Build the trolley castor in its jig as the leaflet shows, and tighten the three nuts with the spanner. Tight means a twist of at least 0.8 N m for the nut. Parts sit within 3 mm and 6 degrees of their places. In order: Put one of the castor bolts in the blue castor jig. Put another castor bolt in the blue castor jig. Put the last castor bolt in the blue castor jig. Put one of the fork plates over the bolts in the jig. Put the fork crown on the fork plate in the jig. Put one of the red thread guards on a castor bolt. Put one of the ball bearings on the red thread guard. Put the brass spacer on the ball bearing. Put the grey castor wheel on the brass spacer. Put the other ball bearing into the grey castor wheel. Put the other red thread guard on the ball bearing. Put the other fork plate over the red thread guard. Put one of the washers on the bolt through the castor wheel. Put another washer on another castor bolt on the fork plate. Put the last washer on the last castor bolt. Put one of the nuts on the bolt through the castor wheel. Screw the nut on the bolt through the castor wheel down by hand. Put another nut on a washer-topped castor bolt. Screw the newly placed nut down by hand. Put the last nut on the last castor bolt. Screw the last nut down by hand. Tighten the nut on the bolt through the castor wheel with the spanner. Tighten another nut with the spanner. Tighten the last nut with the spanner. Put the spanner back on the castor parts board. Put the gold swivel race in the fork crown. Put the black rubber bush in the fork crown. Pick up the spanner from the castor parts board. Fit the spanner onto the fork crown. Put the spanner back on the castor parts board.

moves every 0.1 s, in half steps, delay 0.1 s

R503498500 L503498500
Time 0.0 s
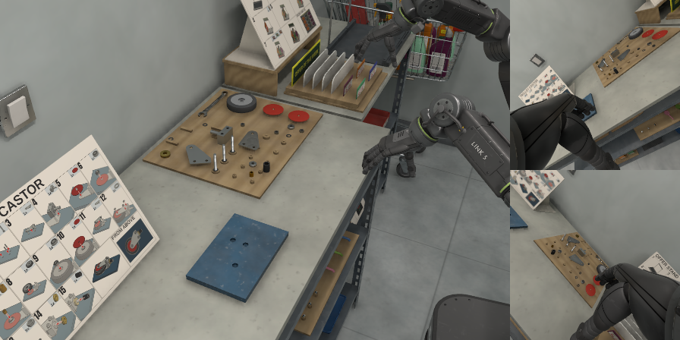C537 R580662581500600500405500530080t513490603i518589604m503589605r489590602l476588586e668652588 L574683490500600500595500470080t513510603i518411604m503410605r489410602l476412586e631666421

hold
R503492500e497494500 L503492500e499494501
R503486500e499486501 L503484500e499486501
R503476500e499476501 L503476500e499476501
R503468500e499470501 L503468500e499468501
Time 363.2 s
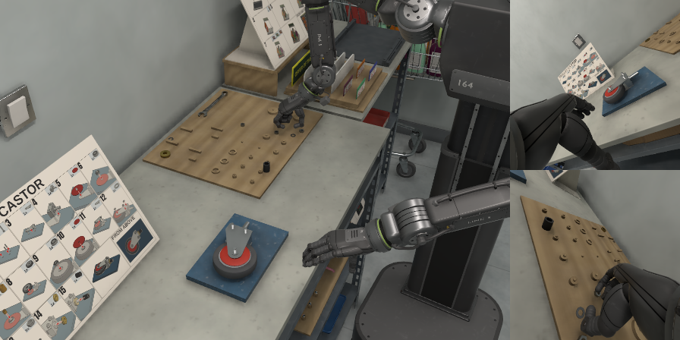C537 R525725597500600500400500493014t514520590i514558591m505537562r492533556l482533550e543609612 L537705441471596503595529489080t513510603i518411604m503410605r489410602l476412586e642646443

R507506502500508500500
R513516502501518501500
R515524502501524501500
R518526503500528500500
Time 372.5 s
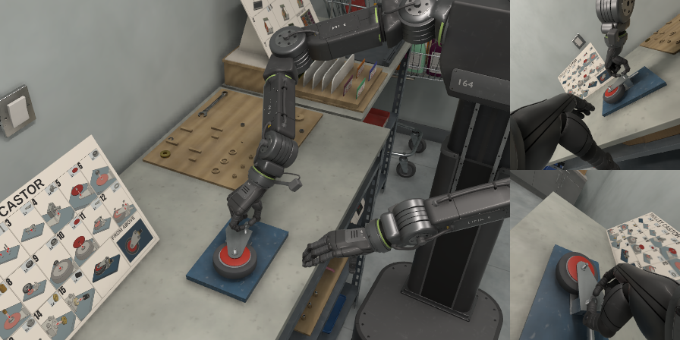C537 R493717479500600500417500444005t515526590i516549591m505538553r491536547l482535543e522645562 L537705441471596503595529490080t513510603i518411604m503410605r489410602l476412586e642645443

R501498499
R503502500
R504504502
R504506502
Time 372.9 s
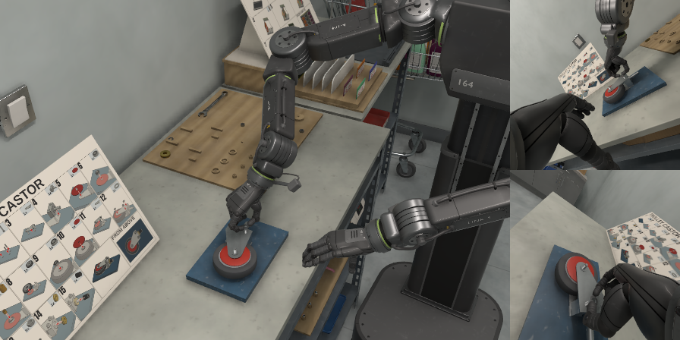C537 R493717478500600500417500444005t515526590i516549591m505538553r491536547l482535543e522645562 L537705441471596503595529490080t513510603i518411604m503410605r489410602l476412586e642645443

R503506500
R503510500
R503512500
R503514500
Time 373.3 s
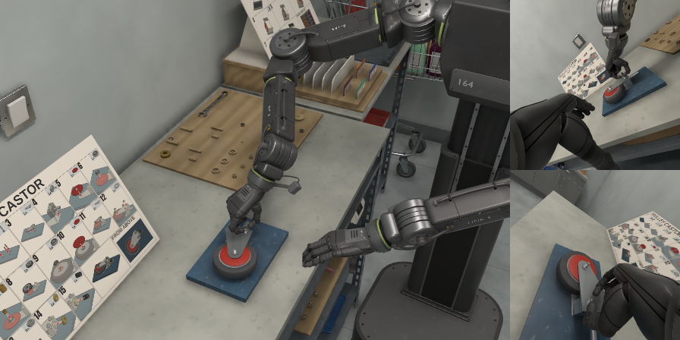C537 R493719478500600500417500444005t515526590i516549591m505538553r491536547l482535543e523646562 L537705441471596503595529490080t513510603i518411604m503410605r489410602l476412586e642645443

R503512500
R503508500
hold
hold
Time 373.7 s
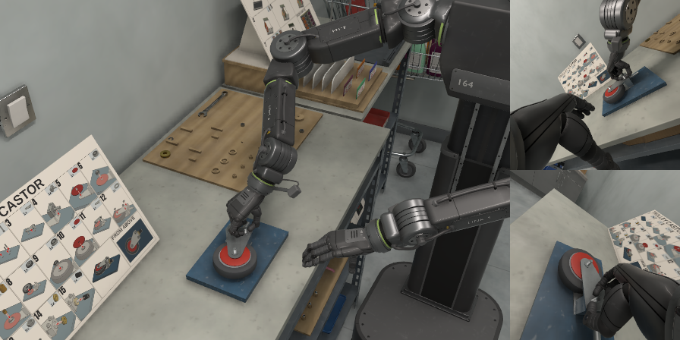C537 R493721478500600500417500444005t515526590i516549591m505538553r491536547l482535543e523647561 L537705441471596503595529490080t513510603i518411604m503410605r489410602l476412586e642645443

hold
Rt500504499i500497499
Rt500499500i500499500
Ri500501500
Rt500498500i500502500
Rt500497500i500503500
Rt500497500i500504500
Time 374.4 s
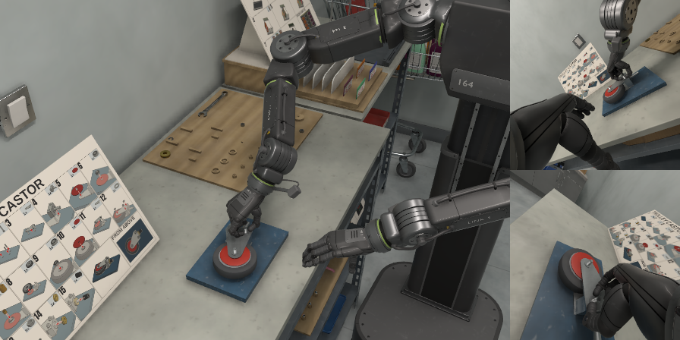C537 R493721478500600500417500444006t514525590i515549591m505538553r491536547l482535543e523647561 L537705441471596503595529490080t513510603i518411604m503410605r489410602l476412586e642645443

Rt500497500i499507500m500499503r500500502l500500501
Rt500499500i499507500m500499506r500499503l501498503
Ri499504500m500499506r500499506l500498504
Ri499502501m500500505r500499505l500499502
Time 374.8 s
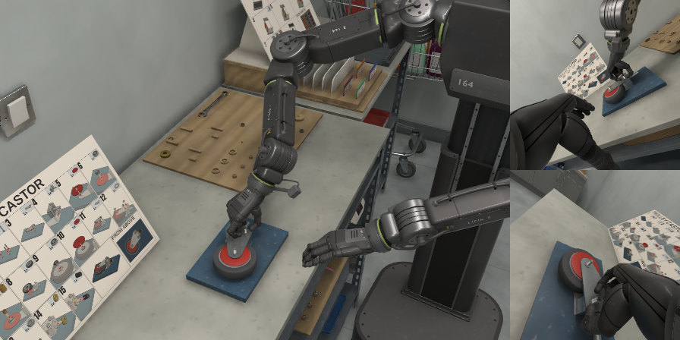C537 R493721478500600500417500444012t514521590i515556591m506537556r491535549l482534544e523647561 L537705441471596503595529490080t513510603i518411604m503410605r489410602l476412586e642645443

Rm500500503r500500503l500500501
Rm500500502r500500502l501500501
hold
Rm500500501l500500501
Rr500500501l500500501
Rl500500501
R504490502i500500501l500500501
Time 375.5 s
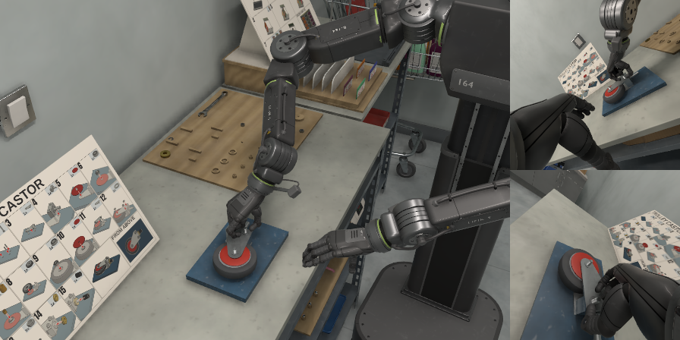C537 R493721478500600500417500444012t514522590i514557591m505536562r491534555l482533548e523647561 L537705441471596503595529490080t513510603i518411604m503410605r489410602l476412586e642645443

R503472500l500500501
R499458511499504501500
R491450532498510504500i500499499l501500501
R479458564499516508500
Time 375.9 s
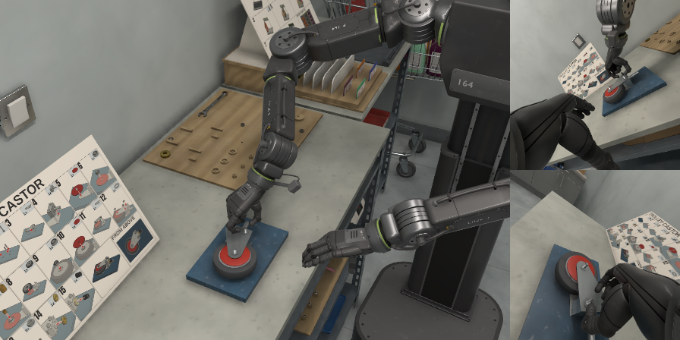C537 R493716479500600500416500445012t514522590i514557592m505536562r491534555l482533549e522646562 L537705441471596503595529490080t513510603i518411604m503410605r489410602l476412586e642645443

R466474597499524511500
R456490622499528511500
R448498634499532511500
R443502638499532514500
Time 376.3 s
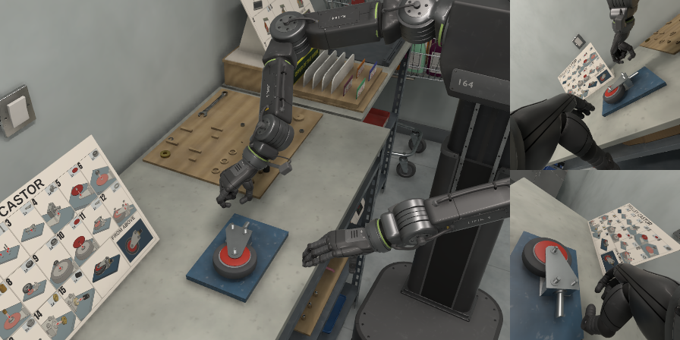C537 R486712496493600500409494458012t514522590i514557591m505536562r491534555l482533550e523640573 L537705441471596503595529489080t513510603i518411604m503410605r489410602l476412586e642645443

R442504634499532514500
R444506633499532514500
R446508633499532514500
R445506634499532514500
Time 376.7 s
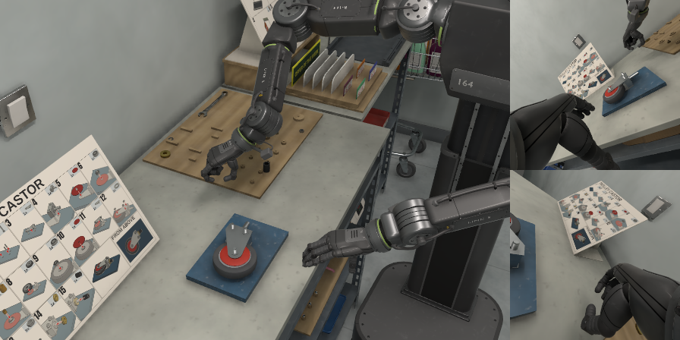C537 R475714520485599500404486477012t514522590i514557591m505536562r491534555l482533550e525634585 L537705441471596503595529490080t513510603i518411604m503410605r489410602l476412586e642646443

R445504634499532514500
R443500635499532514500
R443500635499534514500
R444502633499534514500
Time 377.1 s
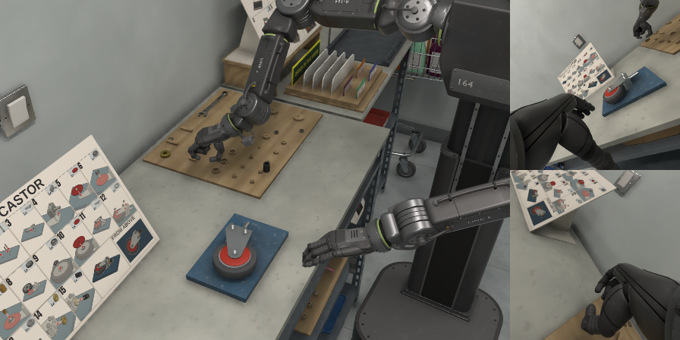C537 R464715544478597503403478496012t514522590i514557591m505536562r491534555l482533550e527628592 L537705441471596503595529490080t513510603i518411604m503410605r489410602l476412586e642646443

R445506631499532514500
R445506631500532516500
R447506630500532516500
R451506620501530513500
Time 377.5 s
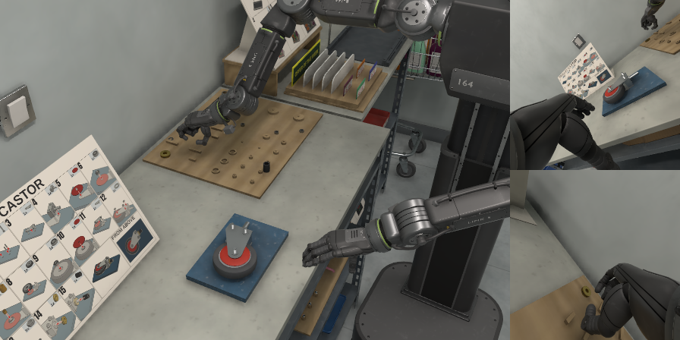C537 R453716567470595507406470515012t514522590i514557591m505536562r491534555l482533550e528626594 L537705441471596503595529490080t513510603i518411604m503410605r489410602l476412586e642646443

R459508605499526511500
R469514583501522510500
R478522557501516507500
R488522532501510504500
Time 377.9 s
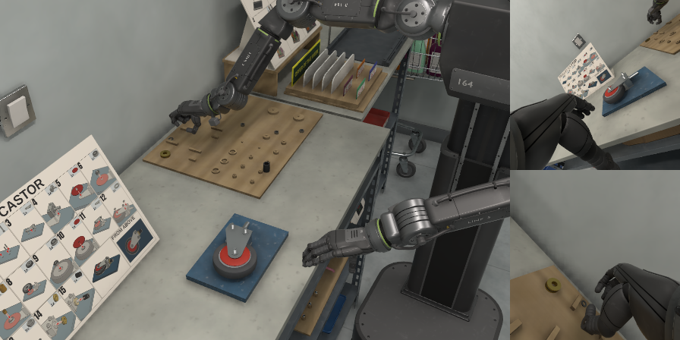C537 R445718585466593512412464529012t514522590i514557591m505536562r491534555l482533550e528629593 L537705441471596503595529490080t513510603i518411604m503410605r489410602l476412586e642646443

R496516514
hold
hold
hold
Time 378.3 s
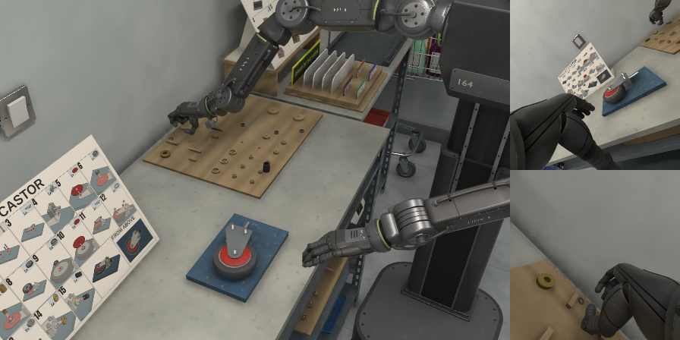C537 R444721588465593513413463532012t514522590i514557591m505536562r491534555l482533550e527633591 L537705441471596503595529490080t513510603i518411604m503410605r489410602l476412586e642646443

Ri500501500
Rt511506502i499508504m499500505r500499501
Rt530520500i500529507m498509526r500498512l500498504
Rt539536490i502546501m498545542r498519539l497506524
Rt529546478i505550486m498581523r493563540l490534537
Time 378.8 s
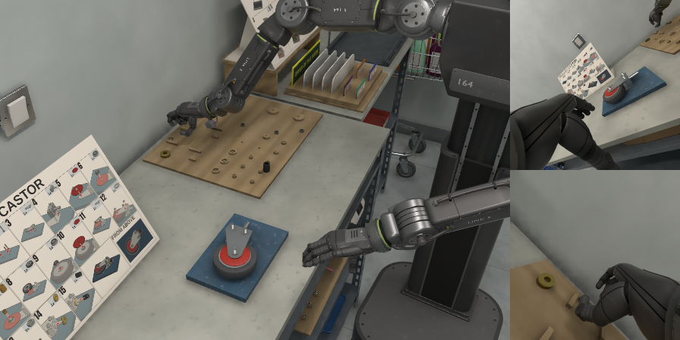C537 R444721588465593513413463532012t536533593i513577599m504540581r492532564l483532553e527633591 L537705441471596503595529490080t513510603i518411604m503410605r489410602l476412586e642646443

Rt503547472i507533483m500580494r494587509l481563520
Rt493531478i507515488r496566486l487559498
Rt494514488i504503498m501510493r500522489l495529491
Rt496502500i499494506m500494505r501502499l499509494
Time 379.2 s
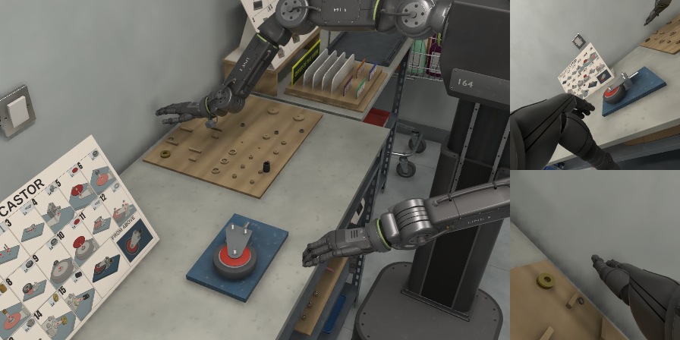C537 R444721588465593513413463532026t552584563i521619583m503626589r485617586l466594580e527633591 L537705441471596503595529490080t513510603i518411604m503410605r489410602l476412586e642646443

Rt496488509i493469521m500462517r501482511l500496503
Rt489476512i492444523m500426500r503441509l506470510
Rt480466506i496433512m501427472r505422479l513442494
Rt473464496m502455461r505443458l513447472
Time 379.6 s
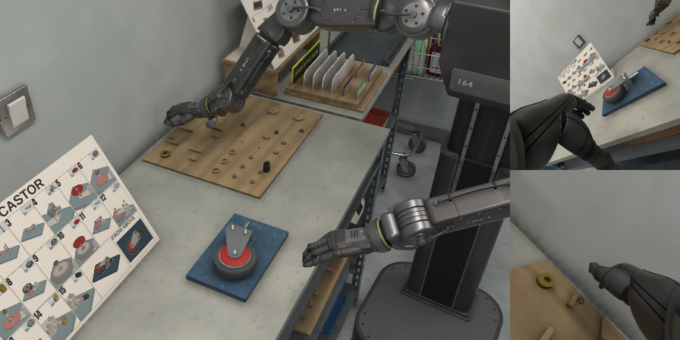C537 R444721588465593513413463532000t542569573i514577607m503563601r488573600l471576587e527633591 L537705441471596503595529490080t513510603i518411604m503410605r489410602l476412586e642646443

Ri501475497r502478462l503470465
Ri500492498m501497491r501497483l505493478
Rt496495499m501499495
R501498501t498498499i500499500m500500496r500500498l501500497
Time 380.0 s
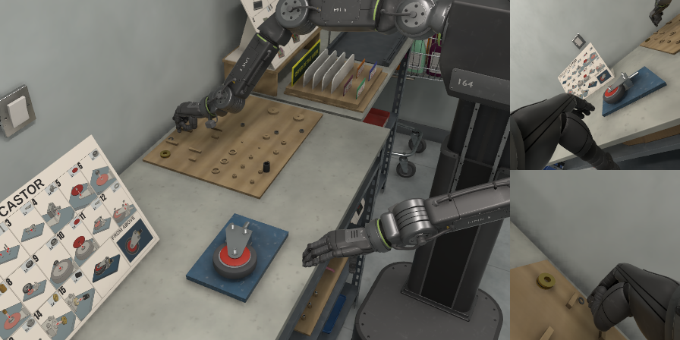C537 R444721588465593513413463532000t519539568i514541605m505537566r491533557l481532552e527633591 L537705441471596503595529490080t513510603i518411604m503410605r489410602l476412586e642646443

R496500504i500499500
R490504509
R482510513i500499500
R475514517
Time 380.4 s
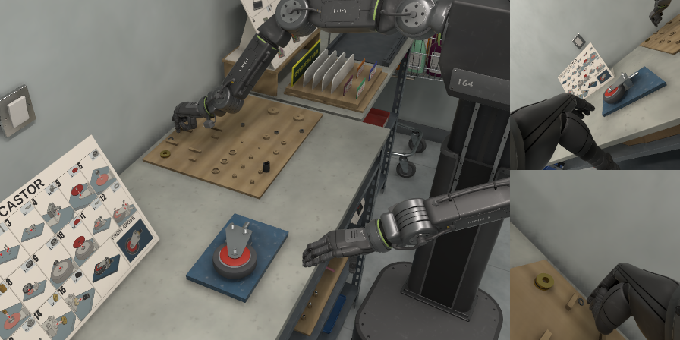C537 R442721589465593513413463532000t518537567i514540605m505537563r491533556l481532550e527634591 L537705441471596503595529490080t513510603i518411604m503410605r489410602l476412586e642646443

R472520517
R472524517i500501500
R478526514
R487524509
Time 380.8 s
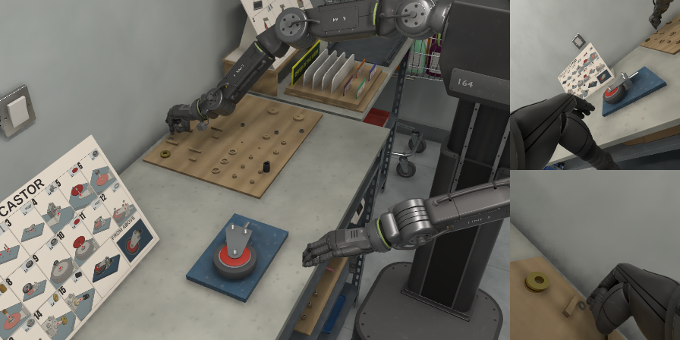C537 R437726592465593513413463532000t518537567i515539604m505537563r491533556l481532550e527641587 L537705441471596503595529490080t513510603i518411604m503410605r489410602l476412586e642646443

R496520504
R501514501i500501501
hold
hold
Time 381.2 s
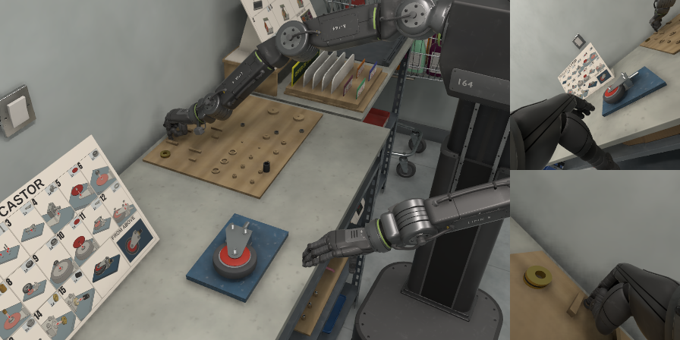C537 R435729592465593513413463532000t518537567i515539604m505537563r491533556l481532550e528648583 L537705441471596503595529490080t513510603i518411604m503410605r489410602l476412586e642646443

R506500500
Ri499501500
hold
Ri499501501
R508500501
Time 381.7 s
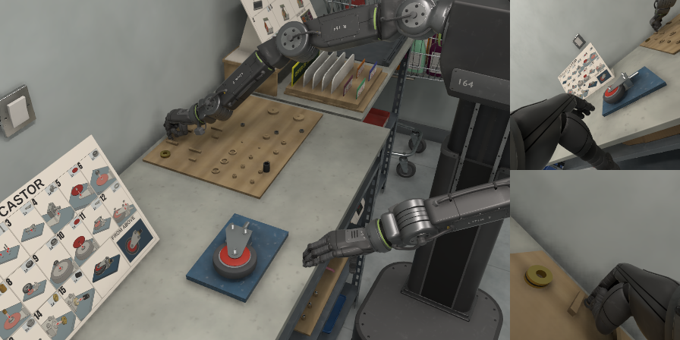C537 R435729592465593513413463532000t518537567i514540604m505537563r491533556l481532550e528649582 L537705441471596503595529490080t513510603i518411604m503410605r489410602l476412586e642646443

R511500501
R518498500
R523498499
R530500498
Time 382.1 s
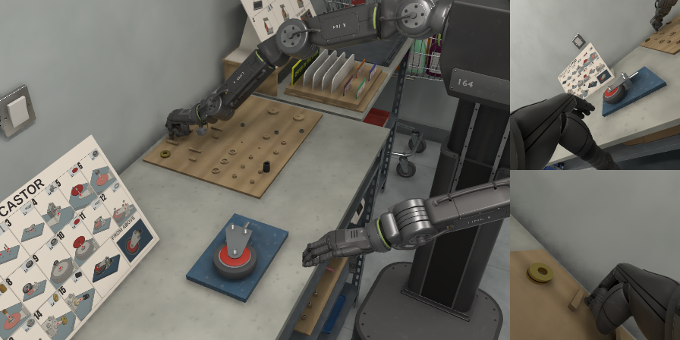C537 R437730592465593513413462532000t518537567i514540605m505537563r491533556l481532550e528647584 L537705441471596503595529490080t513510603i518411604m503410605r489410602l476412586e642646443

R533500498
R536500498
R536498498
R533498498
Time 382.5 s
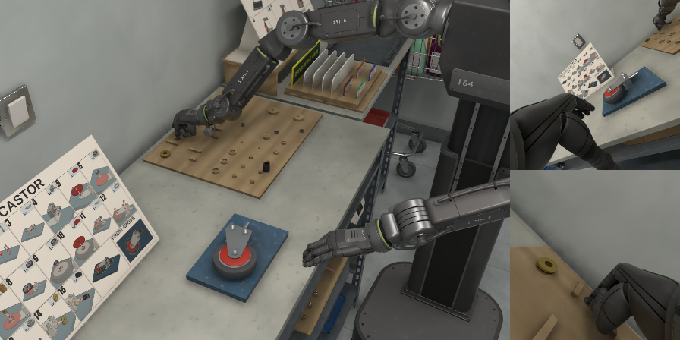C537 R442730592465593513413462532000t518537567i514540605m505537563r491533556l481532550e528643587 L537705441471596503595529490080t513510603i518411604m503410605r489410602l476412586e642646443

R530498498
R524496497
R518496500
hold
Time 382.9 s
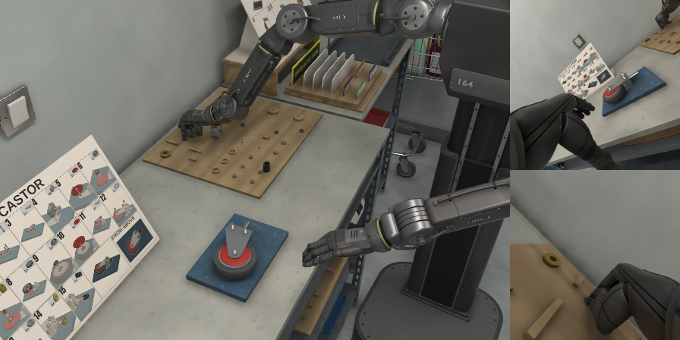C537 R447730591465593513413462532000t518537567i515540604m505537563r491533556l481532550e528639590 L537705441471596503595529490080t513510603i518411604m503410605r489410602l476412586e642646443

R506498500
Ri500501500
R503498500
hold
Ri500501500
R504492502
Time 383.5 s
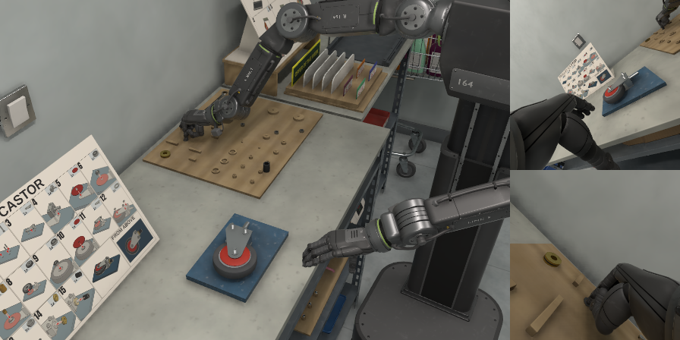C537 R447730591465593513413463532000t518537567i515539604m505537563r491533556l481532550e528639590 L537705441471596503595529490080t513510603i518411604m503410605r489410602l476412586e642646443

R504484502497498497500
R503478503495498488500i500501500
R501480501492496475500
R500480500491494468500i499502501
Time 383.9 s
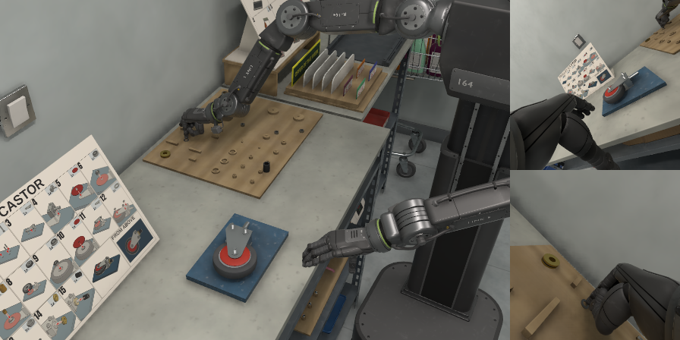C537 R447728591467594512412465532000t517537567i515538604m505537563r491533555l481532550e528636591 L537705441471596503595529490080t513510603i518411604m503410605r489410602l476412586e642646443

R501480499488492465500
R503480497487492464500i500501501
R503482495487494464500i500501500
R503486492489494472500
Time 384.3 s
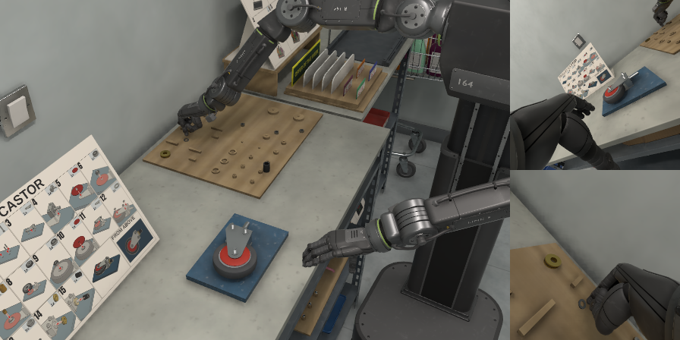C537 R448725591487599505406486530000t518537567i515539604m505537563r491533555l481532550e528632592 L537705441471596503595529490080t513510603i518411604m503410605r489410602l476412586e642646443

hold
R506496498496498493500
hold
hold
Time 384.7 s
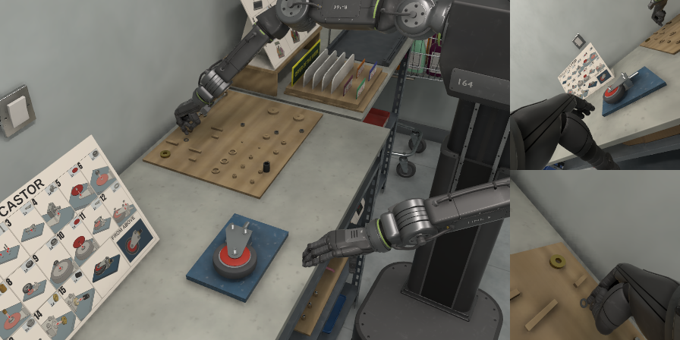C537 R448724590499600500404499528000t518537567i515540604m505537563r491533555l481532550e528631592 L537705441471596503595529490080t513510603i518411604m503410605r489410602l476412586e642646443

hold
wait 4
R506496500
hold
hold
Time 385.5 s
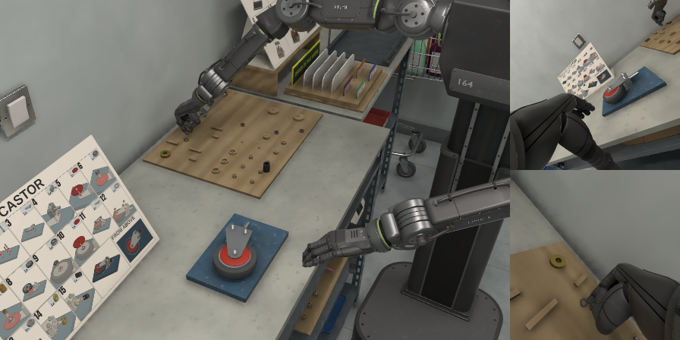C537 R448724590500600500404500528000t518537567i515540604m505537563r491533555l481532550e528631592 L537705441471596503595529490080t513510603i518411604m503410605r489410602l476412586e642646443

hold
R504498499i500501501
Rt500500508i499509503
Rt498491527i497525504
Rt496470536i498538501l501500500
Rt496455525i500538496
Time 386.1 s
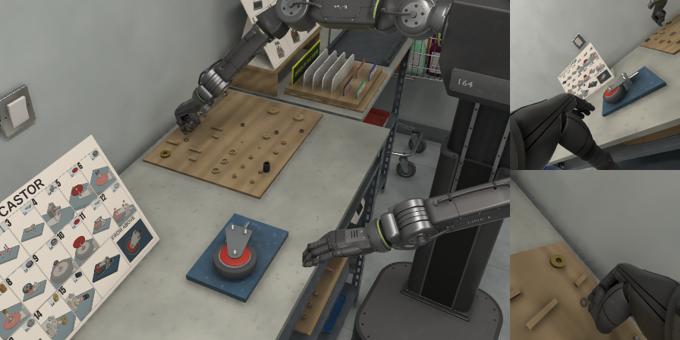C537 R448724590500600500404500528000t517537579i513551607m505537563r491533555l481532550e528631592 L537705441471596503595529490080t513510603i518411604m503410605r489410602l476412586e642646443

Rt498465510
Rt499480500i500512497
Rt500492498
hold
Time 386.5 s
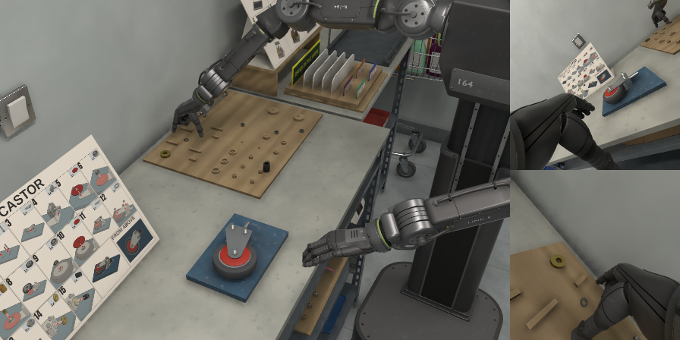C537 R448724590500600500404500528055t513494604i513586605m505537563r491533555l482532550e528631592 L537705441471596503595529490080t513510603i518411604m503410605r489410602l476412586e642646443

Rt500502500i500499500
R503500500t499508499i500493501
R501504501t499512495i500489496
R500506503t500515488i500486489
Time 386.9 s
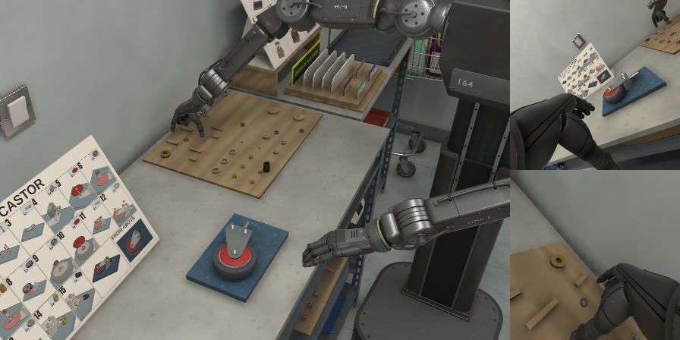C537 R448724590500600500404500528054t513494604i513585605m505537563r491533555l482532550e528631592 L537705441471596503595529490080t513510603i518411604m503410605r489410602l476412586e642646443

R498506504t500512488i500488487
R498506504t501511492i501490491
R500508503t501510497i501490497
R500506503t501506499i501495500
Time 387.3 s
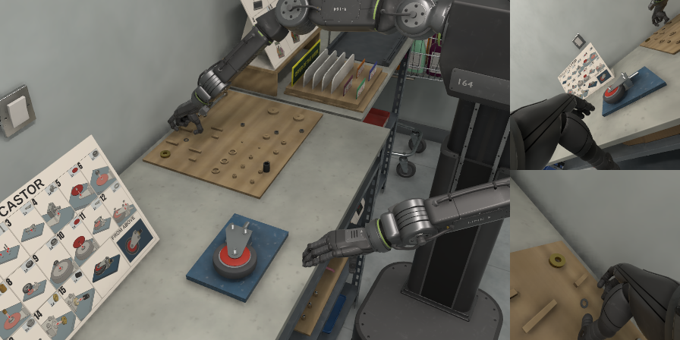C537 R447725590500600500404500528028t513511591i513568592m505537563r491533555l482532550e527633591 L537705441471596503595529490080t513510603i518411604m503410605r489410602l476412586e642646443

R501506501i500495500
R501506501i500496500
R500506503
R500508503t500502500
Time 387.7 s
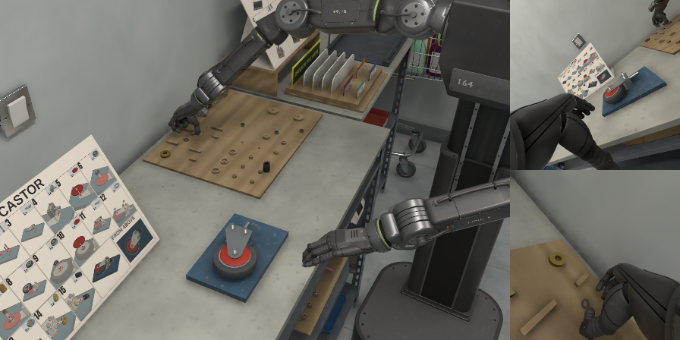C537 R447727591500600500404500528018t514517591i514560592m505537563r491533555l482532550e527635590 L537705441471596503595529490080t513510603i518411604m503410605r489410602l476412586e642646443

R501512501501498501500t499500500i500498500
R504516499t500504499i501495498m500500498r500501499l501501499
R506520500t500502500i500500499m500500499r500501500l501500500
R505518503t500501500i500502500
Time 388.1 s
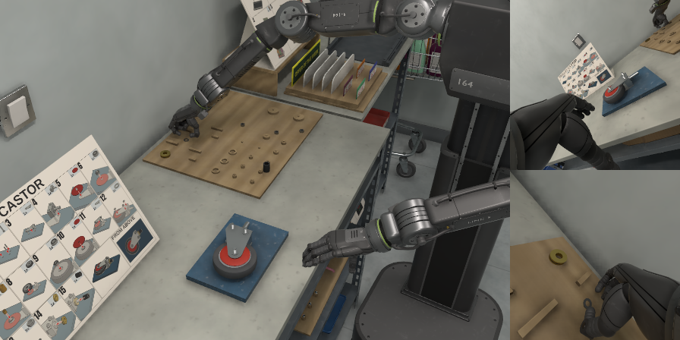C537 R446730591500600500404500527015t514519590i514557591m505537562r491534555l482533550e527638589 L537705441471596503595529490080t513510603i518411604m503410605r489410602l476412586e642646443

R504516502m500500501r500500501
R503508500i500501501
R504504499
hold
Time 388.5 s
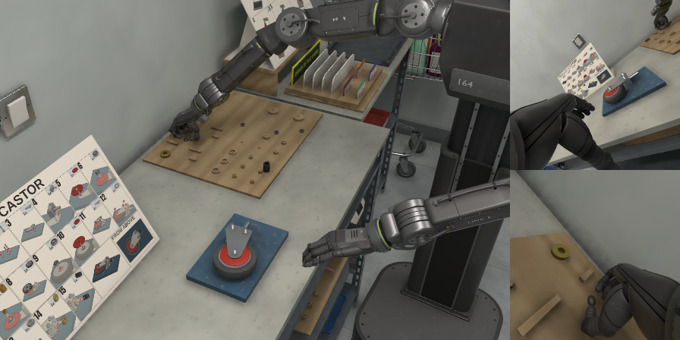C537 R446733591500600500404500527015t514520590i514559591m505536562r491534556l482532550e527642587 L537705441471596503595529490080t513510603i518411604m503410605r489410602l476412586e642646443

hold
hold
Rt501504500i500496500
Rt501505500
Ri501496500
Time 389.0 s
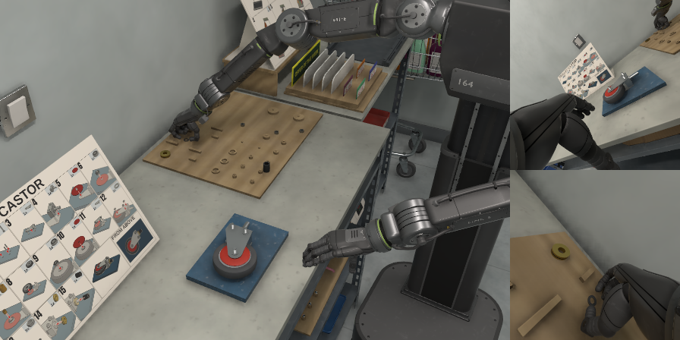C537 R446733591499600500404499527014t514521590i514558591m505536562r491534556l482532550e527642587 L537705441471596503595529490080t513510603i518411604m503410605r489410602l476412586e642646443

Ri500496501
Ri500496501
Rt500502500i500496501
Rt500502500i501496500
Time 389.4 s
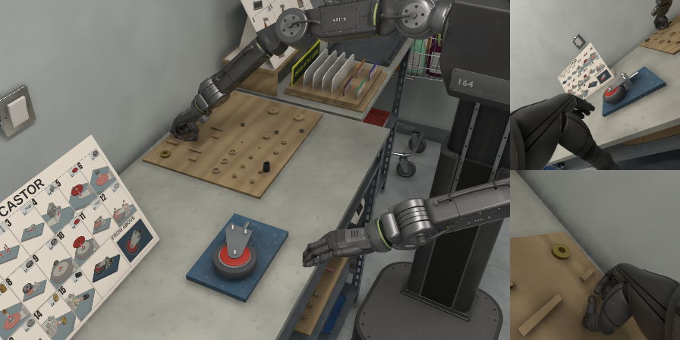C537 R446733591500600500404499527007t515525590i515553591m505536562r491534556l482532550e527642587 L537705441471596503595529490080t513510603i518411604m503410605r489410602l476412586e642646443

Rt500503500i501496500
Rt500503500i500496500
Rt500499500i500499500
Rt500502498i500497498m500500499r500500499l500501499
